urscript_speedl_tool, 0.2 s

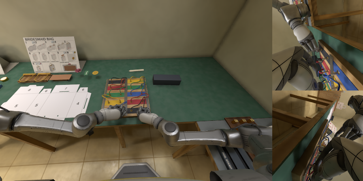R 49 586 358, -2 37 93, -100 0 -3, 0, tips 18 43 123, 19 58 124, 7 48 68, -11 47 61. L -105 548 345, 10 48 87, -99 1 11, 19, tips 16 -26 122, 17 -76 124, 6 -47 80, -11 -44 71. Base. Head -2 49. Camera 629, 0 75 66, 100 0 0

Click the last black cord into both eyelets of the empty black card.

speedl(in_tool([0.015, 0.004, 0.007, 0.00, 0.00, 0.00]), a=5) # right
rq_move(254) # right
set_thumb([0.000, 0.000, 0.000]) # right
set_index([0.000, 0.000, 0.000]) # right
set_middle([0.000, 0.005, -0.006]) # right
set_ring([0.000, 0.000, 0.000]) # right
speedl(in_tool([0.000, 0.000, 0.000, 0.00, 0.00, 0.00]), a=5) # left
rq_move(208) # left
set_thumb([0.000, 0.000, 0.000]) # left
set_index([0.000, 0.000, 0.000]) # left
set_middle([0.000, 0.000, 0.000]) # left
set_ring([0.000, 0.000, 0.000]) # left
set_base([0.000, 0.000, 0.00])
set_head([0.00, 0.00])
